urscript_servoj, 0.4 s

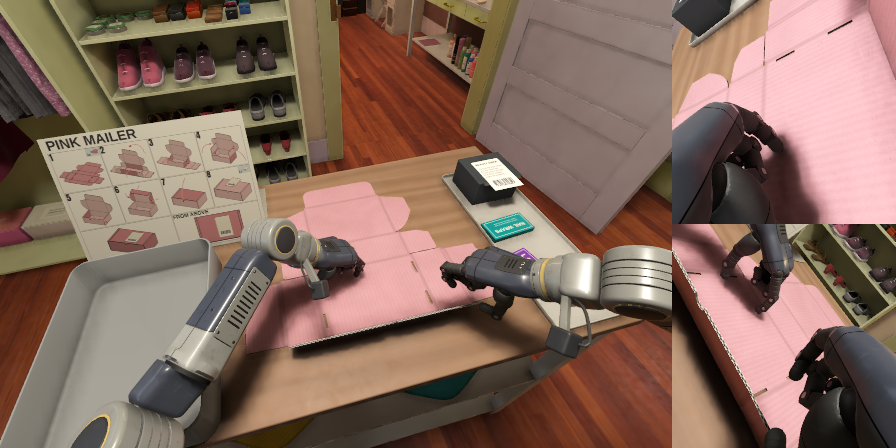R joints 55 53 -85 131 41 -74 28, 389 -64 89, 14 11 -98, 78 60 18, 29, tips 16 17 107, 16 77 108, 6 44 75, -10 40 66, -22 39 60. L joints 48 64 -80 85 85 -67 -38, 510 138 16, 1 0 -100, -38 93 0, 48, tips 15 -3 123, 15 -88 124, 6 -44 74, -10 -40 66, -22 -39 60. Torso joints 510. Base. Camera 154 183 584, 68 -8 -73, -18 -98 -5
servoj([0.9654, 0.9281, -1.4834, 2.2893, 0.7109, -1.2998, 0.4820]) # right
rq_move(179) # right
set_thumb([0.016, 0.017, 0.107]) # right
set_index([0.016, 0.077, 0.108]) # right
set_middle([0.006, 0.044, 0.075]) # right
set_ring([-0.010, 0.040, 0.066]) # right
set_little([-0.022, 0.039, 0.060]) # right
servoj([0.8463, 1.1204, -1.3972, 1.4847, 1.4878, -1.1641, -0.6716]) # left
rq_move(126) # left
set_thumb([0.015, -0.003, 0.123]) # left
set_index([0.015, -0.088, 0.124]) # left
set_middle([0.006, -0.044, 0.074]) # left
set_ring([-0.010, -0.040, 0.066]) # left
set_little([-0.022, -0.039, 0.060]) # left
set_torso([0.510])
set_base([0.000, 0.000, 0.0000])

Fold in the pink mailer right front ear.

servoj([1.0393, 0.8551, -1.6396, 2.1643, 0.5751, -1.1530, 0.4555]) # right
set_little([-0.021, 0.040, 0.059]) # right
servoj([0.8529, 1.0790, -1.4202, 1.4546, 1.4802, -1.1421, -0.7200]) # left
rq_move(132) # left
set_thumb([0.013, -0.006, 0.123]) # left
set_index([0.016, -0.090, 0.125]) # left
set_little([-0.021, -0.039, 0.060]) # left
set_torso([0.508])
